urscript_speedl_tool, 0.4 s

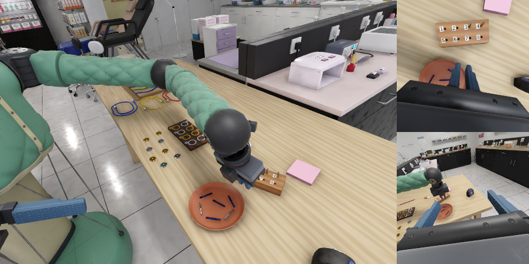R -162 210 103, 93 22 29, 31 -8 -95, 110. L 82 431 367, 23 95 20, 65 0 -76, 13. Camera 511, -6 57 82, 100 10 0

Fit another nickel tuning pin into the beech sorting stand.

speedl(in_tool([0.000, 0.000, 0.000, 0.00, 0.00, 0.00]), a=5) # right
rq_move(0) # right
speedl(in_tool([-0.103, 0.003, -0.001, -0.01, -1.07, -0.09]), a=5) # left
rq_move(226) # left
